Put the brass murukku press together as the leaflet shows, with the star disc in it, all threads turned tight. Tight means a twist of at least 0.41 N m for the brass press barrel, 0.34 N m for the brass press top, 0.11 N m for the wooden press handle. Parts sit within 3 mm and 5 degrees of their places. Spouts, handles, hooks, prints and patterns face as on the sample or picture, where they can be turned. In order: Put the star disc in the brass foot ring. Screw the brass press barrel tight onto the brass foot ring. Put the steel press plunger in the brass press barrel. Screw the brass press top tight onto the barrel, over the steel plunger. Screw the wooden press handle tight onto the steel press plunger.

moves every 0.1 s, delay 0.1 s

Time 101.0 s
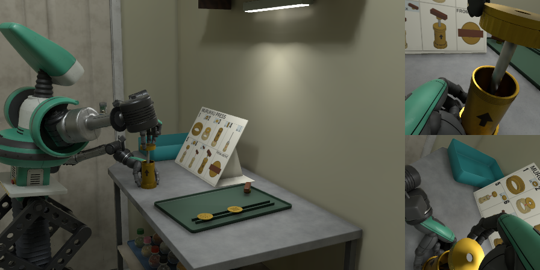C513 R445604667500600500524500597053t516513625i524581626m506581625r490543556l478542551e455555560 L446644669528569433408499461039t514491624i515418625m506455563r490457556l478458551e332633719

R499521500e502505500
R500523500e502505501
R500519500e501502501
R500515500
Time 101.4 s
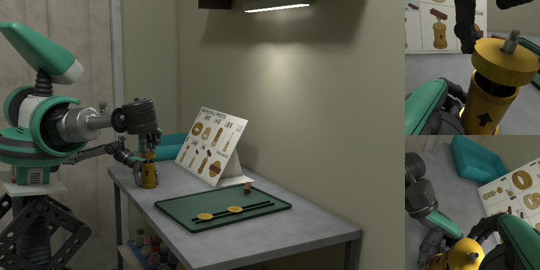C513 R445611668500600500523500597053t516513625i524581626m506581625r490543556l478542551e456556560 L446644669528569433408499461039t513491624i515418625m506455563r490457556l478458551e331632719

R500510500
R500507500
hold
hold
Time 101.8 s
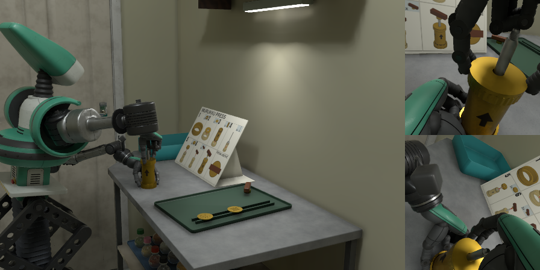C513 R445617667500600500524500597053t516513625i524581626m506581625r490543556l478542551e456558561 L446644669528569433408499461039t514491624i515418625m506455563r490457556l478458551e332633719

R500501500500512500500t502528494i499486498m500487497
R500501500500525500500t501525495i499487498m500488498
R500501500500538500500t501523495i499488498m500489498
R500501500500548500500t501522496i499489498m500490498
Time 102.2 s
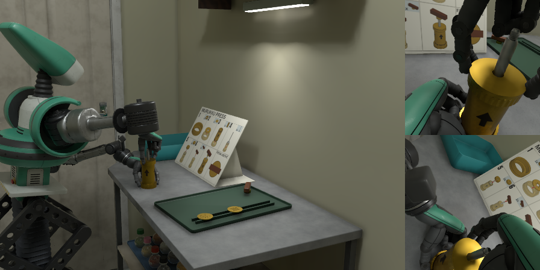C513 R445617667500600500540500592053t515513625i524581626m506581625r490543556l478542551e457557563 L446644669528569433408499461039t514491624i515418625m506455563r490457556l478458551e332632719

R500501500500553500500t501521497i499490499e510486550
R500500500500555500500t502520497
R500500499500555500500m500491498e502488561
R500501499499554500500e498490558
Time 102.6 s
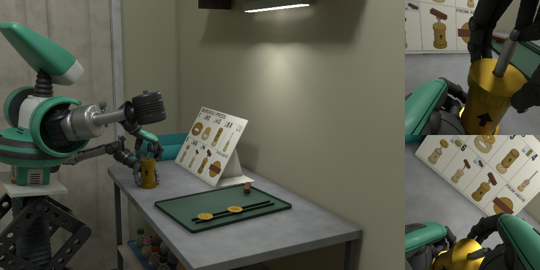C513 R445617667499600501591500541054t515512624i524581625m506581625r490543556l478542551e460552581 L446644669527569433408499462039t514491624i515418625m506455563r490457556l478458551e332632719

R499500499499554500500e490480555
R499500500499554500500t501519498i498491499m500491499e481466550
R500500499499554500500e478468543 Lt502476497
R499500499500554500500e481480534
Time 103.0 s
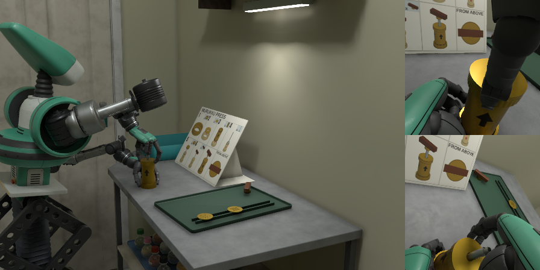C513 R446618667500600501593501464054t515512624i524581625m507582625r490543556l478542551e457543604 L446644669527569433408499462039t514491624i515418625m506455563r490457556l478458551e332633719

R500500499500554501500m499491499e488492524
R500500499500554501500
R499500499500554501500
R499501499500553501500e504510502
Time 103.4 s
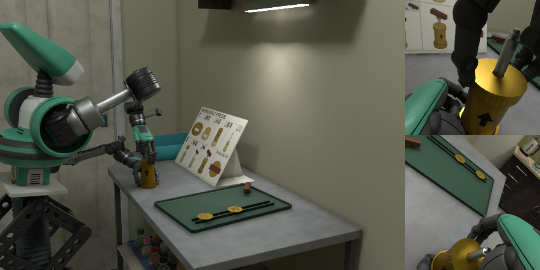C513 R446617667500600501539501408054t516512624i523581625m506582625r490543556l478542551e451539615 L446644669528569433408499462039t514491624i515418625m506455563r490457556l478458551e332633719

R499500499500553500500
R498500500500553500500
R499501500501554501500
R499501500501554501500
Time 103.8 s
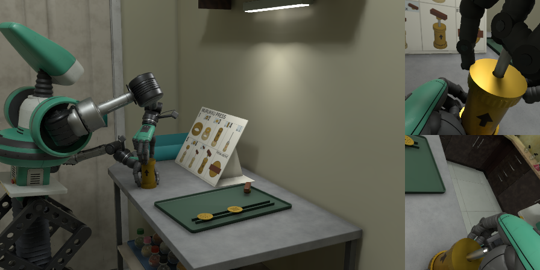C513 R445617667500600500462500408054t516512625i523581625m506581625r490543556l478542551e454543614 L446644669528569433408499462039t514491624i515418625m506455563r490457556l478458551e331632719

R499501499500553500500
R499501500500553500500
R499501501501553500500
R499501500501554500500
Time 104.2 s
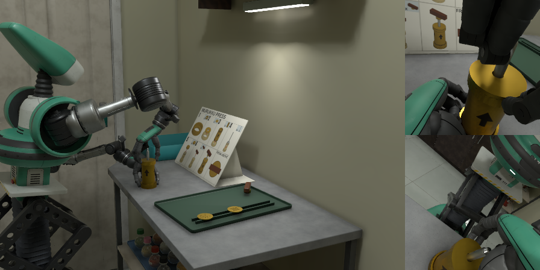C513 R445617667500600500407500463054t516512625i523581625m506581625r490543556l478542551e458545602 L446644669528569433408499462039t514491624i515418625m506455563r490457556l478458551e331632719

R499501500501554500500t499519497
R500501501501553500500e499503451
R500501501501553500500e497508450
R500501500501553500500e495513452
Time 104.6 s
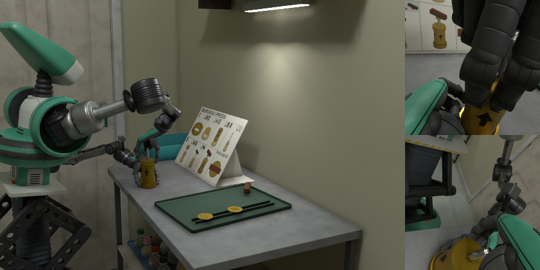C513 R445617667501600500408501540054t515512624i523581625m506581625r490543556l478542551e458545583 L446644669528569433408499462039t514491624i515418625m506455563r490457556l478458551e331632719

R500501500501551500500
R500500501501548500500e487488474
R500500502501533500500
R500500501501514500500
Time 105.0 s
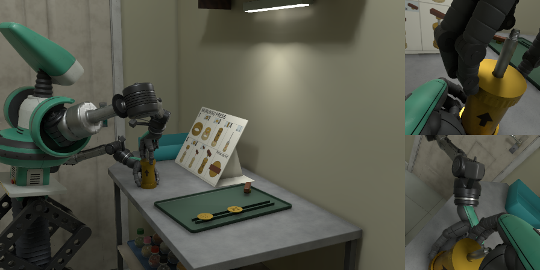C513 R445618667500600500460500592054t515512624i523581625m506581626r490543556l478542551e455545566 L446644669528569433408499462039t514491624i515418625m506455563r490457556l478458551e331632719

hold
hold
R500500501500498499500t501517498i500493499m500493499
Rt500508500i500497500m500497500
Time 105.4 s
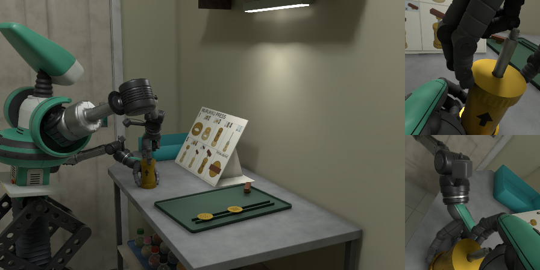C513 R445618667499600501472499596054t514511624i523580625m506581626r490543556l478542551e453543565 L446644669528569433408499462039t514491624i515418625m506455563r490457556l478458551e331633719

R500499501500497500500t500499500i500501500m500501500
R500499501500494500500
R500500501500478500500t500499500i500502500m500502500
R500500500499462500500t499499500i500503500m500503500
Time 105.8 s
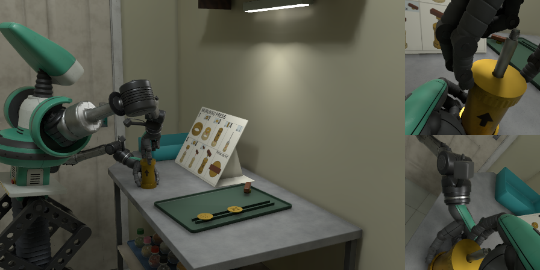C513 R445617668500600501468499595058t515509624i523581625m506582626r490543556l478542551e454544565 L446644669528569433408499461039t514491624i515418625m506455563r490457556l478458551e331633719

R500500500500451500500t499497500i500504500m500504500
R499500500500446500500t499494500i500507500m500507500r500498504l500498504
R498500500500444500500t500496500l500499503
R499500500500444500500r500498507l501498506e507504549
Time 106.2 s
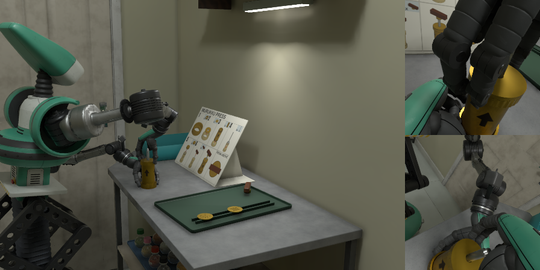C513 R445617667500600500417500556065t515506624i523586625m506586626r490543556l478542551e459552576 L446644669528569433408499461039t514491624i515418625m506455563r490457556l478458551e331633719

R499500499500445500500r500500504
R500500499499445500500r500500504l500500503
R500501499499444499500r500500502l500500502
R500500499499444499500r500500502l500500502e493497541
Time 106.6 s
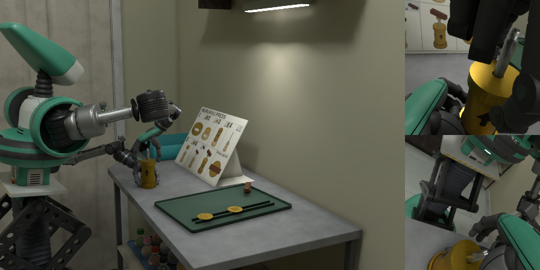C513 R445617667499600501403500478071t515504624i524589625m506590626r490541563l479540557e461554595 L446644669528569433408499461039t514491624i515418625m506455563r490457556l478458551e332633719

R501500499499445499500r500500502
R501500500499445499500e489488529
R501499500500444499500r500499501e485475524 L500500500
R501499500500444498500l501499501
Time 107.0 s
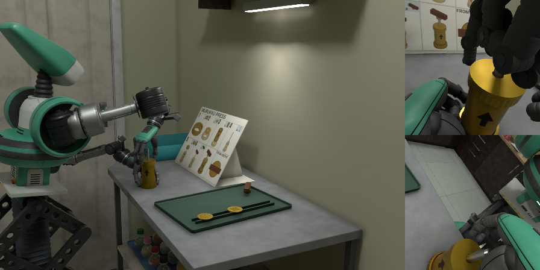C513 R445618667499600501449500414071t515504624i524589625m506590626r490541565l478540559e458552610 L446644669528569433408499461039t514491624i515418625m506455563r490457556l478458551e332633719

R501500499500444498500
R501500500500445499500
R502499500500445499500e497486493
R501499500500445499500
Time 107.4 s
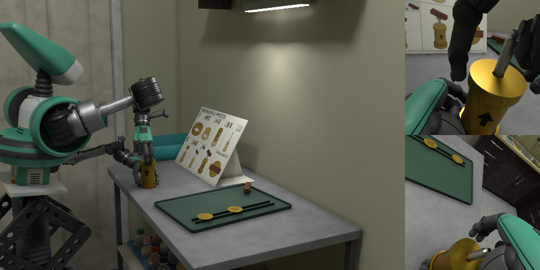C513 R445618667499600501529501404071t515504624i524589625m506590626r490540566l479539560e455545614 L446644669528568433408500461039t514491624i515418625m506455563r490457556l478458551e331632719

R500500500500445499500
R500500501500445500500
R500499501500445500500
R500499501500445499500e504495459
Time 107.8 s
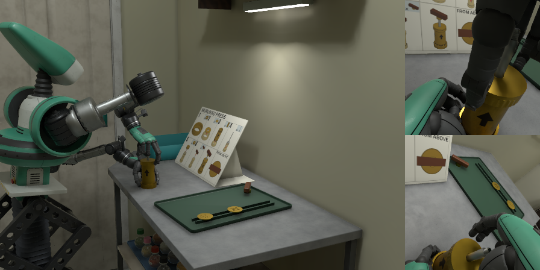C513 R446618667499600501590501456071t515504624i524589625m506590626r490540566l479539560e455540605 L446644669528568433408500461039t514491624i515418625m506455563r490457556l478458551e331632719

R500500501500445499500
R500500500500445500500
R500500500500446500500
R500500500500446500500e497516443
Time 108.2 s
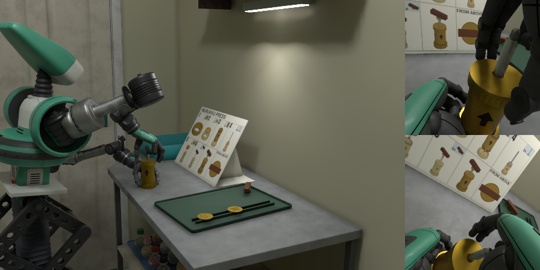C513 R446618667500600500594500535071t515504624i524589625m506590626r490540566l479539560e457541585 L446644669528568433408499461039t514491624i515418625m506455563r490457556l478458551e331632719

R500500500500448500500
R500499500501452500500
R500500500501458501500t500504500i500496500m500496500
R501500501501466501500t500505500i500495500m500495500
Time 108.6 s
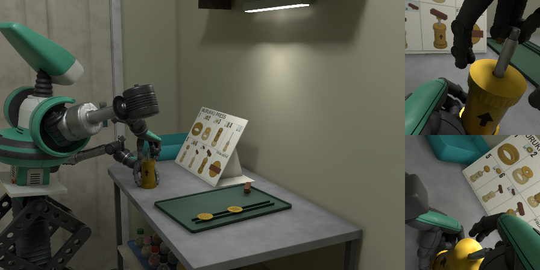C513 R445618668501600499543500590071t515504624i524589625m506590626r490540566l479539560e455548565 L446644669528569433408499461039t514491624i515418625m506455563r490457556l478458551e331632719

R501500501501474501500t500505500i500495500
R501500500501484501500t500505500i500495500m500495500e499502498
R501500500500493500500t501500500i500495500m500495500
Rt500499500i500495500m500495500
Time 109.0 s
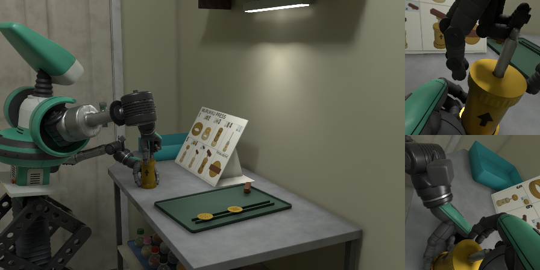C513 R445618668500600501505499600061t515508624i524584625m506585626r490540566l479539560e455550561 L446644669528569433408499461039t514491624i515418625m506455563r490457556l478458551e331632719

Ri500495500m500494500
Ri500495500m500499500
Rt499506500i500499500m500498499
R500500499500503500500t500513500i500497500m500496499r500501498l500500498
